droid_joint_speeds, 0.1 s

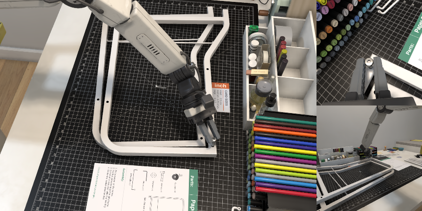R joints -5 79 66 -95 45 -44, 742 -77 74, 52 -66 -54, -78 -62 1, 12. Camera 670 -578 913, -8 57 -82, 99 13 -1

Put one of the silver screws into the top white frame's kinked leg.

[0.00, 0.08, -0.07, -0.01, 0.00, 0.02, 0.88]
